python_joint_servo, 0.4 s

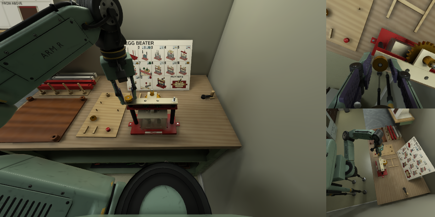R joints -88 112 58 115 -125 -107 -62, 550 135 196, 0 0 -100, 39 -92 0, 35. Torso joints 597. Base. Head 0 48. Camera 235 0 475, 67 0 -74, 0 -100 0
arm.servo_j([-1.528, 1.949, 1.004, 2.008, -2.175, -1.873, -1.086])
arm.gripper.move(0.035)
torso.move(0.597)
base.move(0.000, 0.000, 0.000)
head.move(-0.001, 0.839)

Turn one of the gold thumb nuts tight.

arm.servo_j([-1.534, 1.963, 1.013, 2.005, -2.183, -1.862, -1.979])
head.move(0.000, 0.839)
